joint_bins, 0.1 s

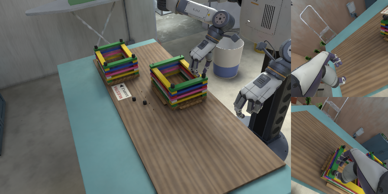R joints 93 19 -96 125 55 -97 110, 433 0 160, 0 1 -100, 100 -10 0, 22, tips 12 28 124, 24 65 125, 6 64 125, -10 41 58, -22 41 53. L joints 94 79 -92 128 65 -65 49, 477 299 190, 1 0 -100, -99 11 -1, 40, tips 15 -19 124, 24 -74 125, 6 -74 126, -10 -40 66, -21 -39 59. Torso joints 672. Base. Camera 999 694 756, -31 -72 -63, -88 46 -10

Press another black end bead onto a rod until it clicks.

128 128 128 128 128 128 128 17 129 130 128 128 128 128 128 128 128 128 128 128 128 128 128 128 128 128 128 128 128 128 107 128 128 128 128 128 128 128 128 128 128 128 128 128 128 128 128 128 128 128
